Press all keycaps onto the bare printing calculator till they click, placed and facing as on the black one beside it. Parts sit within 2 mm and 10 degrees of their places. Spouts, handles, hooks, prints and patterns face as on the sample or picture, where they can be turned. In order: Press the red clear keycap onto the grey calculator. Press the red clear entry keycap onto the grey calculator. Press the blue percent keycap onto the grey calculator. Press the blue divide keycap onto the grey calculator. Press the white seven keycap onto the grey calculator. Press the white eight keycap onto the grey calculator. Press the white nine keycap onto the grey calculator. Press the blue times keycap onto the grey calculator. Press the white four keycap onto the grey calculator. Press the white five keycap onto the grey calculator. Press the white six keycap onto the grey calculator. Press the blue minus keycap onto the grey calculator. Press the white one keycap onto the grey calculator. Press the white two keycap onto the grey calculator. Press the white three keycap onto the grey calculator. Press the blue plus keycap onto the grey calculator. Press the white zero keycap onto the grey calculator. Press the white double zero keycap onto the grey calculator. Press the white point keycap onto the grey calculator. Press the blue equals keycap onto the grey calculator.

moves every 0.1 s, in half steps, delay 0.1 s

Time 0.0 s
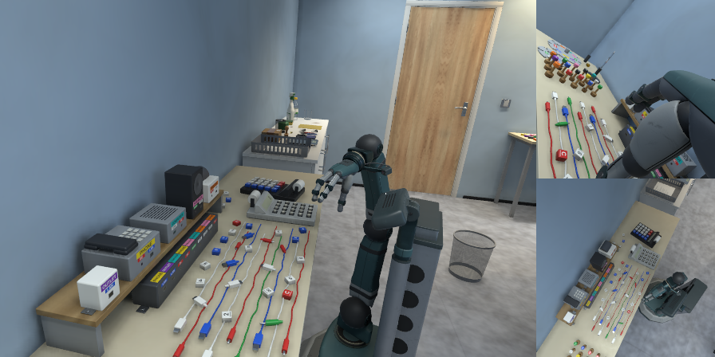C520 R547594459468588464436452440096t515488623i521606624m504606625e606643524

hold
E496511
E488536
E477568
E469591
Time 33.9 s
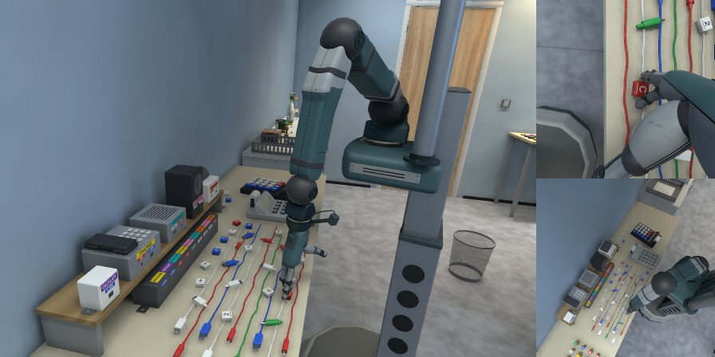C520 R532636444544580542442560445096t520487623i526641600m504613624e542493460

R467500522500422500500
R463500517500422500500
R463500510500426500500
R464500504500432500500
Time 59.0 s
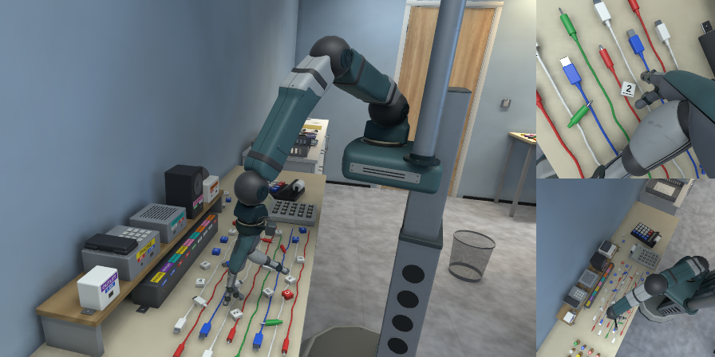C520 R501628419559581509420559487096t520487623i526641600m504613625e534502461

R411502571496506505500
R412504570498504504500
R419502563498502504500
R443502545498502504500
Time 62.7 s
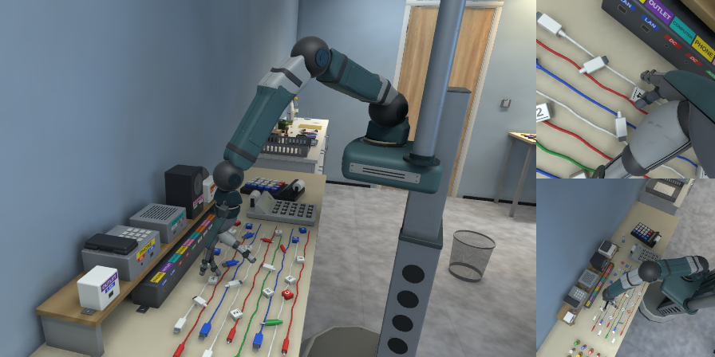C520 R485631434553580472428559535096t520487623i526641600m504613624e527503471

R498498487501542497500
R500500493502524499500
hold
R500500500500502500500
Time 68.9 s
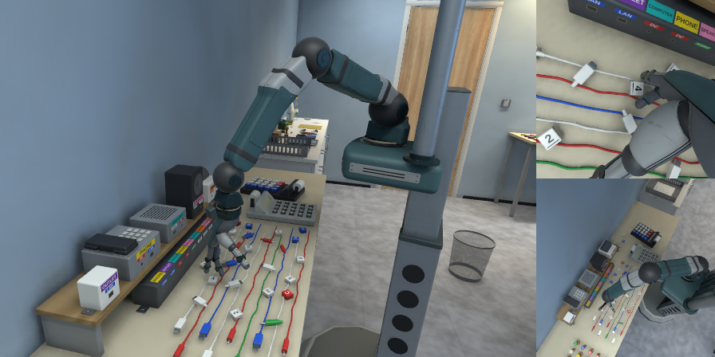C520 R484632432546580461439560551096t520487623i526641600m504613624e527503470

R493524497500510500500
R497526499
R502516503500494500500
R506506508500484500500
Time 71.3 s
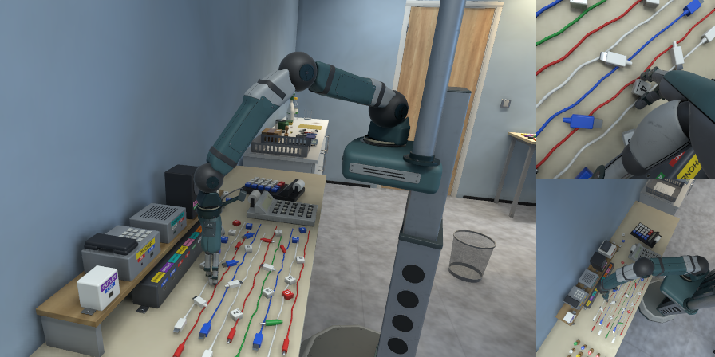C520 R471636460503580560496560420096t520487623i526641600m504613625e520511477

Ri499497503m501501499
Ri499499500
R497500499500494500500i500503496m502501499
R493500500500484500500i500503496m503502499
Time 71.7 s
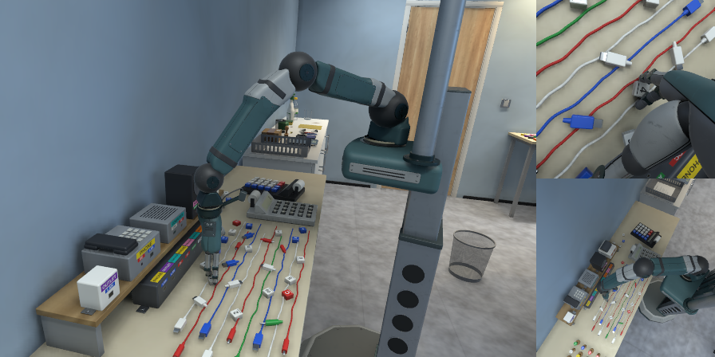C520 R470636460502580560497560420096t520487623i526640601m504613624e520511477

R496496501500492500500m502502500
R506492501500512500500i500499502
R510476508498528501500i500498503m499500501
R507454517499536503500m498499501
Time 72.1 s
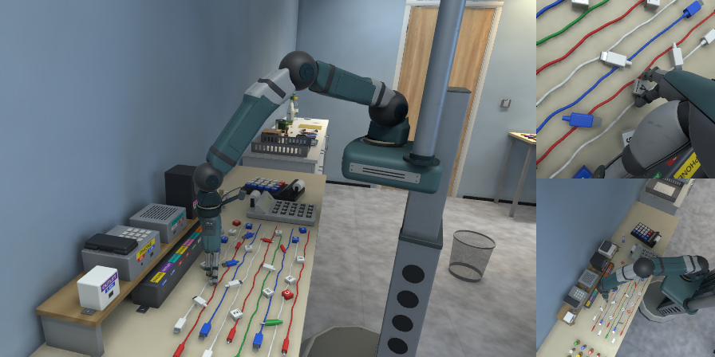C520 R471634460505580560493560420096t520487623i526641600m506615624e520509478

R500456529496550505500
R498480540496568508500m499499500
R497500538494564506500
R497502524496544505500
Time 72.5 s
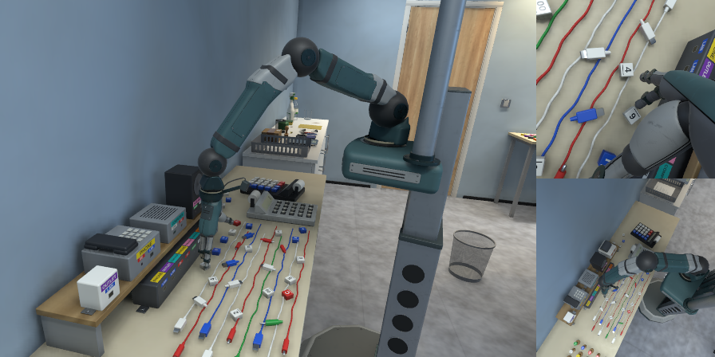C520 R472629467525583551457556429096t520487623i526640601m504613625e521502484

R498502511498522501500
hold
hold
R501500502
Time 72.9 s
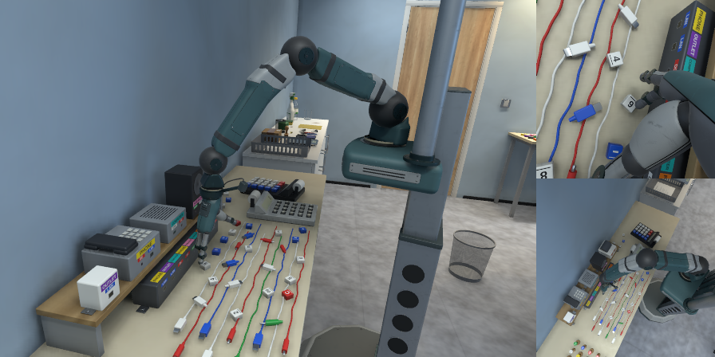C520 R471629468530583547450556434096t520487623i526640601m504613625e520502485

R503504501
R503510501
R501520502
R501528502
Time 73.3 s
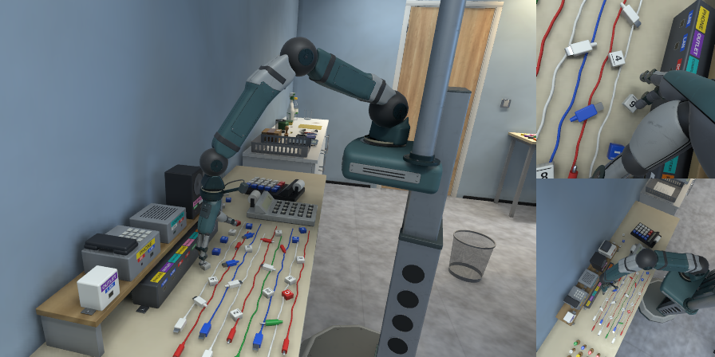C520 R472632469530583547450556433096t520487623i526640601m504613625e520503485

R500524500
R502516499
R502508496
R504506492500498500500m500502500
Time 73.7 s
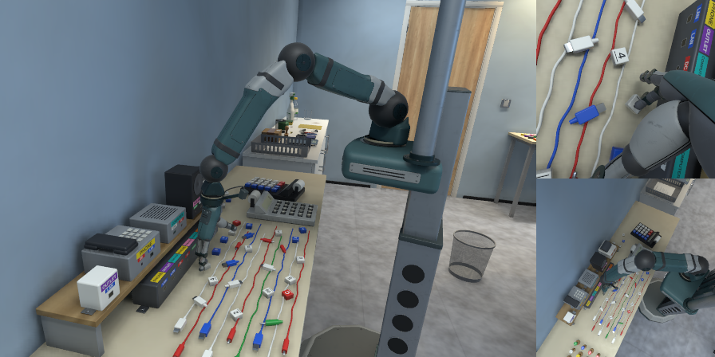C520 R472635468529583547450555433096t520487623i526640601m503611625e519506484

R507504488500496500500m501504499
R506504487m502507498
R504504492m502510498
R503504498501498497500m502511497
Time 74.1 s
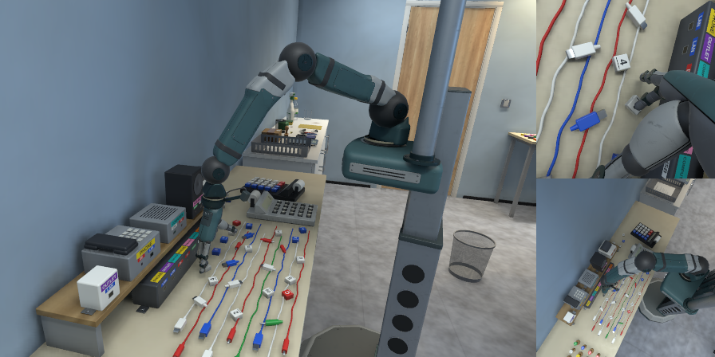C520 R472635466528584547450554432096t520487623i526640601m505612624e520505483

hold
Rm500510497
Rm498508498
R501504502m497506499
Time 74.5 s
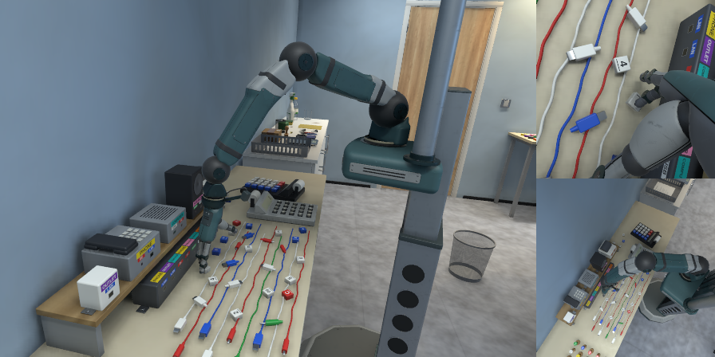C520 R473635466527584547451554432096t520487623i526640601m505615624e520505483

R499492503502496496500m496504500
R496480508502490496500m496502501
R486482514502474496500m498497501
R477490520505454497500m501495501
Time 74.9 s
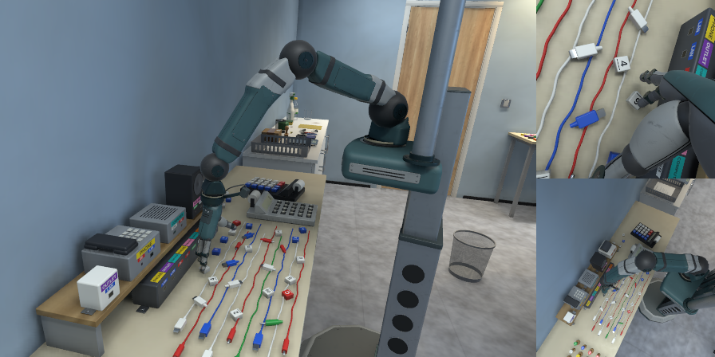C520 R471632467524583551458556428096t520487623i526640601m501617624e520504483

R469496523506440494500m503496500
R463498524506434494500
R462498523504434495500
R467498519502440496500
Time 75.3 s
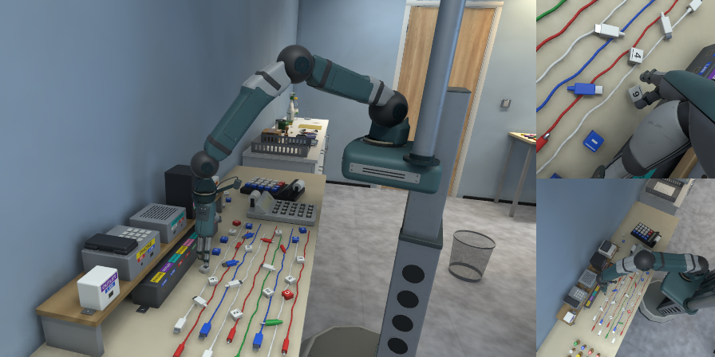C520 R463631472501580560497560420096t520487623i526640601m504613624e518508485

R476498511501458497500
R487498506502478499500
R495500503500490500500
R498500501
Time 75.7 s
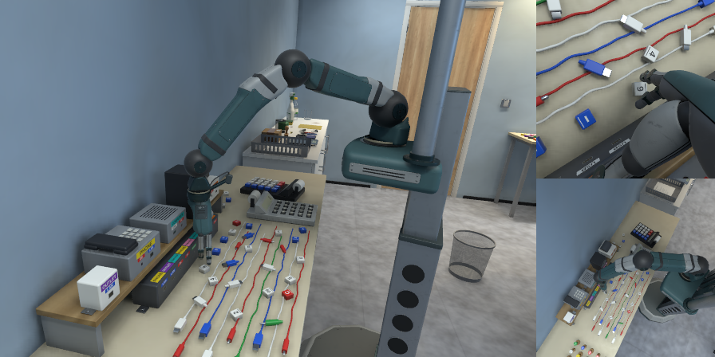C520 R459631474489580559514560421096t520487623i526640601m504613624e517510486

hold
hold
R493508493500494500500
R488516486500486500500
R491524489
